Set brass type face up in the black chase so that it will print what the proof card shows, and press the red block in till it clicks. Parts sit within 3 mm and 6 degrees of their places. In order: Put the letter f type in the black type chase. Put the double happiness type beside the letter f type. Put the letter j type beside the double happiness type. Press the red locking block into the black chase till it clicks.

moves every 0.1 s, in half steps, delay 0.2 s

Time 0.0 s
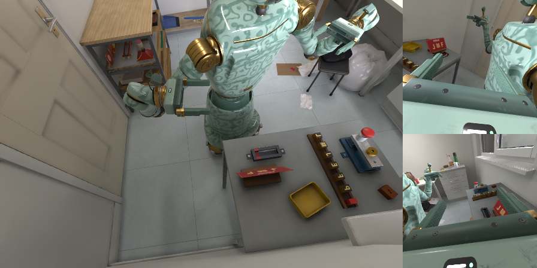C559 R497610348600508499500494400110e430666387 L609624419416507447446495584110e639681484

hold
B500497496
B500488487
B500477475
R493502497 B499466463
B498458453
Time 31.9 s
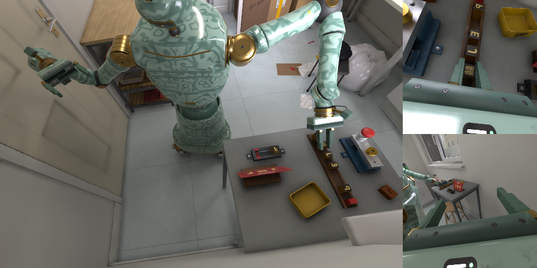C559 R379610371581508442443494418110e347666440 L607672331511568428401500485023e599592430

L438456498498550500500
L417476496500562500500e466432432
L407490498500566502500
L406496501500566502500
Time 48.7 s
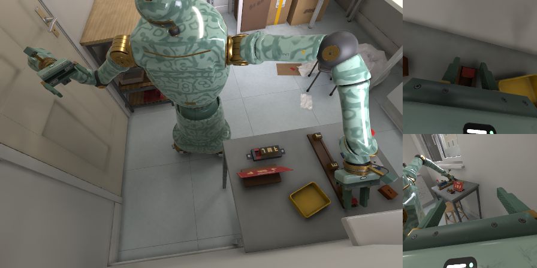C559 R379610371581508442443494418110e347666440 L612675276510568428401500486023e584590365

hold
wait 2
L500480502
L498460502
L488440509
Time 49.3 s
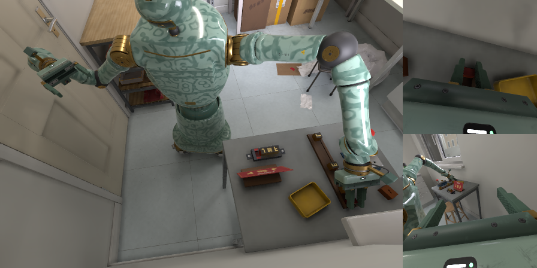C559 R379610370581508442443494418110e347666440 L612672276510568428401500486023e583589365

L475430518
L459440536
L444460552500502500500
L429482565498512502500e570502618
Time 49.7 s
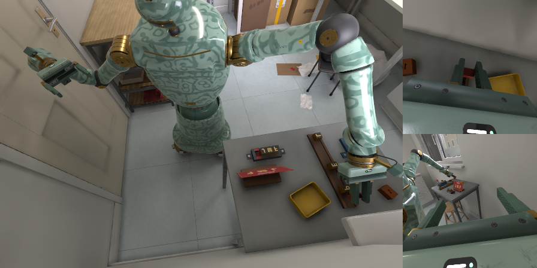C559 R379610370581507442443494418110e347666440 L607660280511568428401501486023e579576371

L417496576500526502500e559512608
L412500581500544502500
L411500586500560502500
L409500588500568502500e459446509
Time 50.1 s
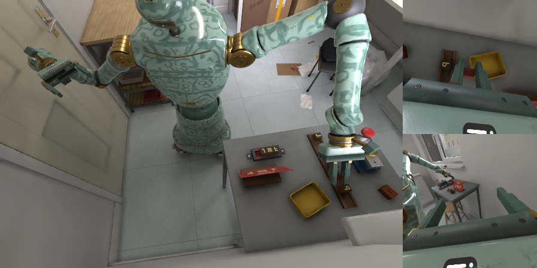C559 R379610371581508442443494418110e347666440 L591657296497568427400500504023e590575393

L409500588500570502500e469462509
L408500582500570502500e476474501
L402500575500570502500
L395500563502570502500
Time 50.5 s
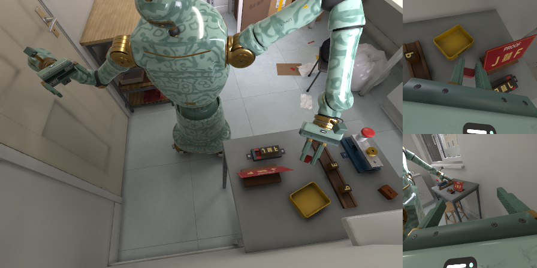C559 R379610371581508442443494418110e347666440 L572657314462568437415501553023e583566395

L393500553502572502500e488498474
L398504537500572502500e500512465
L409512525500568502500e496518448
L428520516500560500500
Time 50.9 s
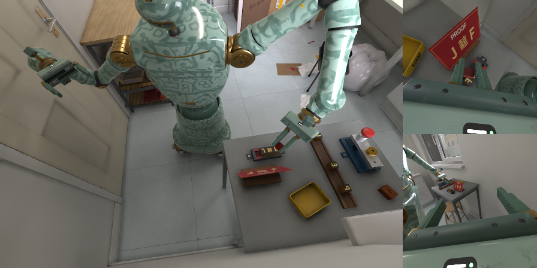C559 R379610371581507442443494418110e347666440 L549658325436568465453500588023e580565390

L446524508500546500500
L470520505498526502500
L488514503498510502500
L498510500500504500500
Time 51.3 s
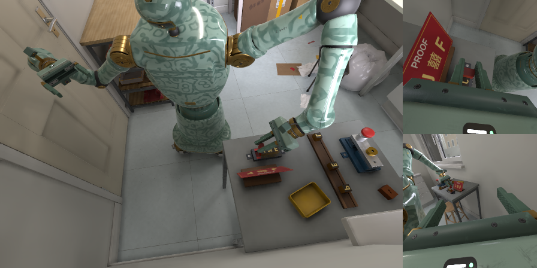C559 R379610370581508442443494418110e347666440 L536663327427568490486500599023e579569379

L500510500
hold
hold
hold
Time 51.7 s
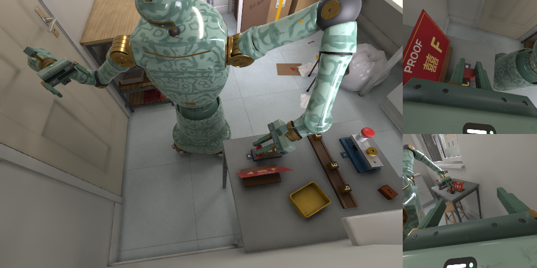C559 R379610371581508442443494418110e347666440 L536665327427568491487500599023e579571377

hold
L500508500
L500518502
L500522502
L502524502
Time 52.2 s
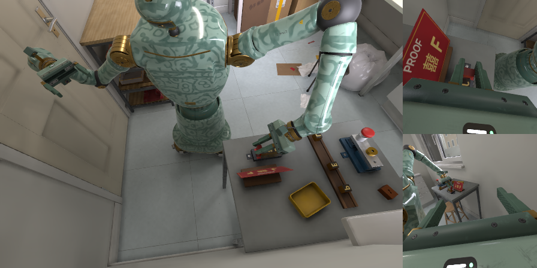C559 R379610371581507442443494418110e347666440 L536666327428568491487500599023e580572376

L502520500
L502514500
L500514502
L500516502
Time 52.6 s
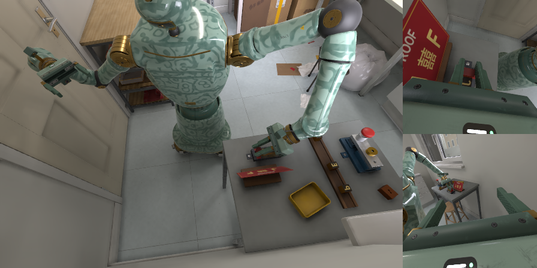C559 R379610371581508442443494418110e347666440 L536672327427568491487500599023e581575374

L500516502
L500516500
hold
hold
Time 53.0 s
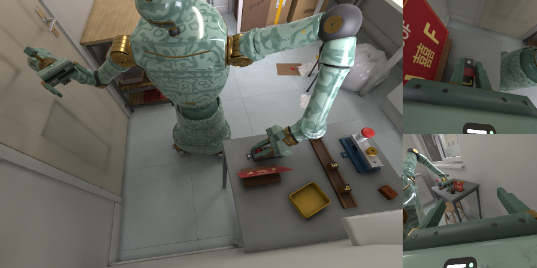C559 R379610371581507442443494418110e347666440 L536675327427568491487500599023e582578373

hold
L502510500
L502516500
L502520500
L502524500
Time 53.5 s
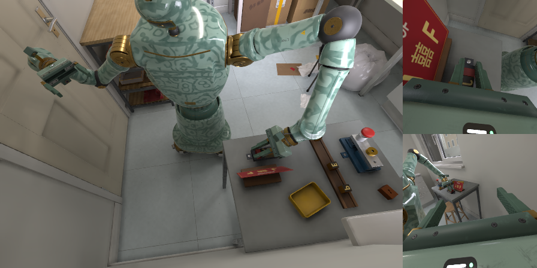C559 R379610371581507442443494418110e347666440 L536675327427568491487500599023e582578373

L502524500
hold
hold
L504516499
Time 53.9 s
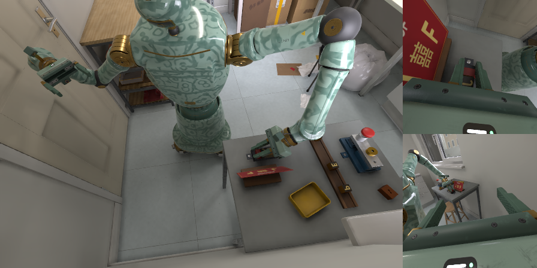C559 R379610371581507442443494418110e347666440 L536676327427567490488501599023e583579372

L504510499
L502504500
L502500500
L502498500
hold
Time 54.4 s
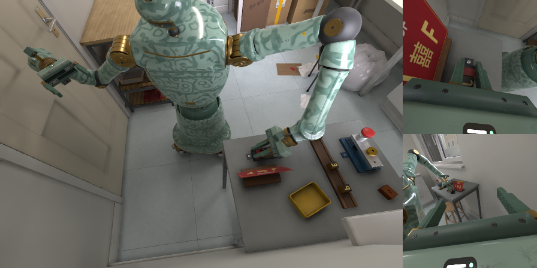C559 R379610371581508442443494418110e347666440 L536676327427567491488500599023e582579373

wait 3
L500496500
hold
L500496502
hold
hold
L500496502500500500523
hold
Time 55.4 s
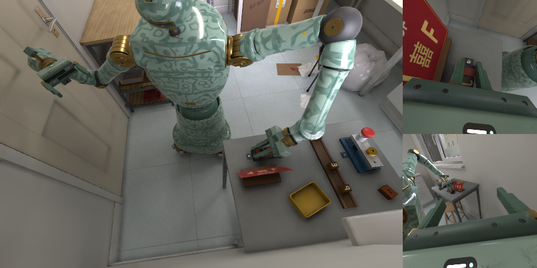C559 R379610370581508442443494418110e347666440 L536676327427568490487500599023e582578373

hold
hold
L500492500
L500478500
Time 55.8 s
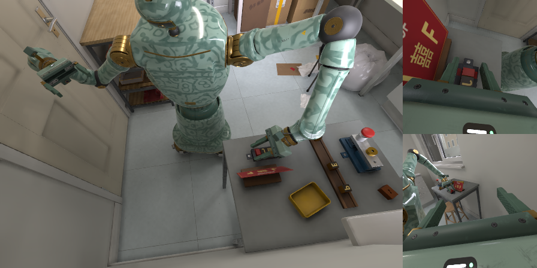C559 R379610371581508442443494418110e347666440 L536675328427568490487501599046e582578373

L504458501
L511438502e487458532
L519424504e485454540
L526422504e483454541
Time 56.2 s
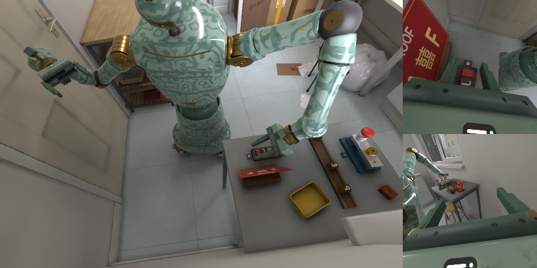C559 R379610371581508442443494418110e347666440 L537668328427568490487500599046e580572377

L526432504502500500500e486464536
L523450503
L517472502
hold
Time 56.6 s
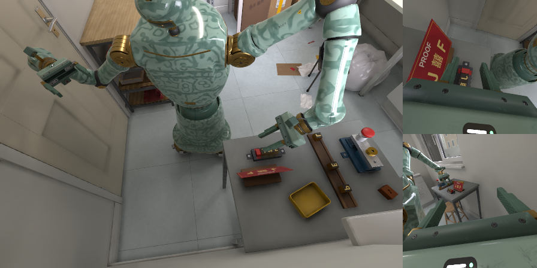C559 R379610371581507442443494418110e347666440 L542653328428568490487500599046e577564385

hold
hold
L500498500
hold
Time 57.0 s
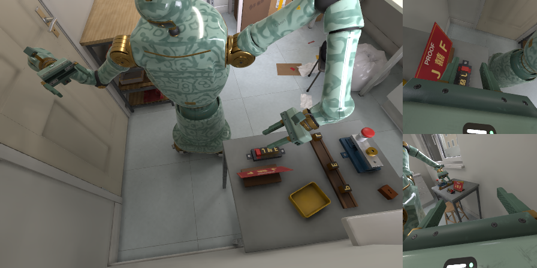C559 R379610371581507442443494418110e347666440 L543650329428568491487500599046e577563386

hold
hold
hold
hold
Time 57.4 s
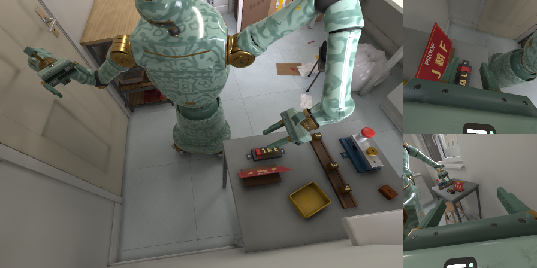C559 R379610371581508442443494418110e347666440 L544650328427568491487500599046e576563386

hold
hold
hold
hold
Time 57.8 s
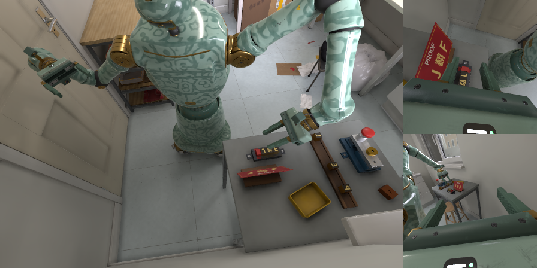C559 R379610371581508442443494418110e347666440 L543650328427568491487500599046e576563386

done
